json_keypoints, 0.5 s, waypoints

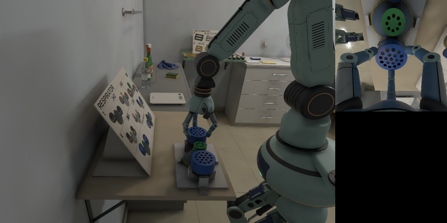R 333 73 98, 1 0 -100, 97 -24 1, 68, tips 0 -42 146, 38 20 146, -35 21 146. Base. Camera 322 717 499, 18 -87 -46, -98 -21 3
{"arm": {"points": [332.4, 72.3, 218.0, 290.7, 83.2, 97.8, 375.6, 61.9, 98.3], "thumb": [0.0, -41.6, 146.3], "index": [38.0, 19.6, 146.2], "middle": [-35.1, 21.2, 146.1]}, "base": [0.0, 0.0, 0.000]}

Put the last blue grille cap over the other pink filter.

{"arm": {"points": [332.3, 71.5, 216.7, 323.6, 106.9, 96.8, 342.9, 37.0, 96.6], "thumb": [0.0, -24.1, 142.3], "index": [14.9, 6.6, 139.2], "middle": [-17.1, 8.2, 141.1]}}
